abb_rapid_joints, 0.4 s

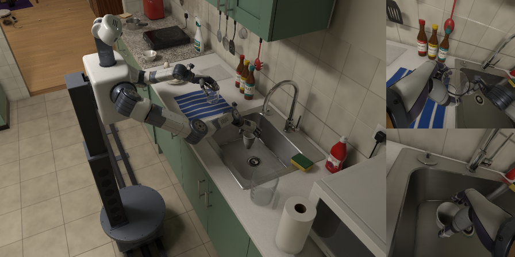R joints 55 23 -70 54 -158 46 -96, 750 -211 860, 20 20 -96, 86 -51 7, 94, tips 15 -7 124, 21 101 126, 4 102 125, -12 101 122, -27 98 106. L joints 37 24 -45 110 17 -62 94, 605 -3 1078, 27 -74 -62, -94 -34 -1, 69, tips 14 -3 125, 21 -87 126, 4 -87 125, -13 -82 121, -27 -88 110. Torso joints 806. Base. Camera -125 -1366 2106, 31 70 -65, 91 -42 -2
T_ROB_R: MoveAbsJ [54.8,23.1,-69.7,53.6,-157.7,46.0,-95.9], vmax, fine, tool0;
T_ROB_R: g_MoveTo 93.7;
T_ROB_R: Set_thumb [14.8,-7.3,124.4];
T_ROB_R: Set_index [20.8,101.4,125.6];
T_ROB_R: Set_middle [3.7,101.5,124.9];
T_ROB_R: Set_ring [-12.4,101.2,121.7];
T_ROB_R: Set_little [-27.0,98.0,105.5];
T_ROB_L: MoveAbsJ [36.5,23.5,-44.6,109.6,16.8,-61.5,94.4], vmax, fine, tool0;
T_ROB_L: g_MoveTo 68.9;
T_ROB_L: Set_thumb [14.4,-3.3,124.7];
T_ROB_L: Set_index [20.6,-87.5,125.6];
T_ROB_L: Set_middle [3.8,-86.9,125.5];
T_ROB_L: Set_ring [-12.6,-81.9,121.4];
T_ROB_L: Set_little [-27.4,-87.9,109.6];
Set_torso [805.9];
Set_base [0.0,0.0,0.0];

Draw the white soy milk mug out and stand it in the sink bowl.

T_ROB_R: MoveAbsJ [57.5,32.0,-68.3,73.4,-154.5,59.2,-95.1], vmax, fine, tool0;
T_ROB_R: g_MoveTo 92.0;
T_ROB_R: Set_thumb [14.8,-7.5,124.8];
T_ROB_R: Set_index [21.0,102.1,125.1];
T_ROB_R: Set_middle [3.7,101.6,124.9];
T_ROB_R: Set_ring [-12.4,100.7,121.7];
T_ROB_R: Set_little [-27.7,100.9,103.9];
T_ROB_L: MoveAbsJ [36.5,23.6,-44.6,109.7,16.8,-61.7,94.4], vmax, fine, tool0;
T_ROB_L: g_MoveTo 54.1;
T_ROB_L: Set_thumb [15.5,-35.3,121.7];
T_ROB_L: Set_index [21.0,-69.6,124.5];
T_ROB_L: Set_middle [4.1,-76.1,124.3];
T_ROB_L: Set_ring [-12.6,-77.7,121.6];
T_ROB_L: Set_little [-27.5,-89.0,109.6];
Set_base [0.0,0.2,0.0];
